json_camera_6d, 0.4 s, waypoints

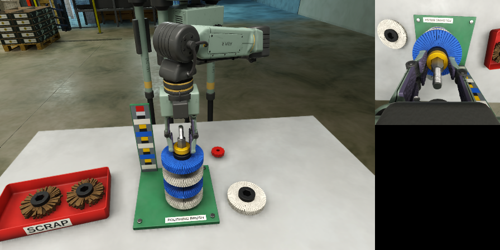R -15 46 582, 3 84 54, -100 7 -6, 40. Base. Camera 563, -3 -84 -54
{"arm": {"position": [-0.015, 0.046, 0.582], "rotation": [0.091, 0.537, -0.838, -0.995, 0.072, -0.062], "gripper": 0.040}, "base": [0.000, 0.000, 0.000]}

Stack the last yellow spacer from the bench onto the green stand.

{"arm": {"position": [-0.015, 0.049, 0.584], "rotation": [0.093, 0.538, -0.838, -0.995, 0.070, -0.066], "gripper": 0.057}, "base": [0.000, 0.000, 0.000]}
